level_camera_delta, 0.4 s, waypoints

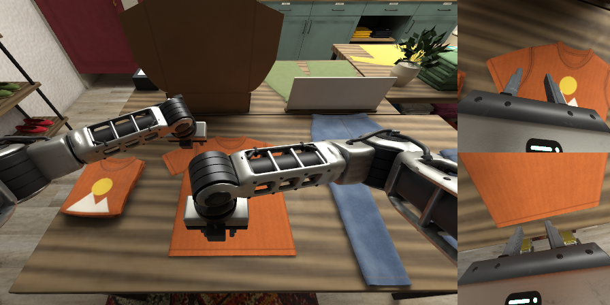R -21 425 144, 0 100 0, 100 0 0, 45. L -118 445 439, 0 88 47, 100 0 0, 45. Base. Head 0 49. Camera 1341, 0 75 66, 100 0 0

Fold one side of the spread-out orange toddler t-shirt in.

R437579493500500501500 L536562568513500500500 B500500500 E501500
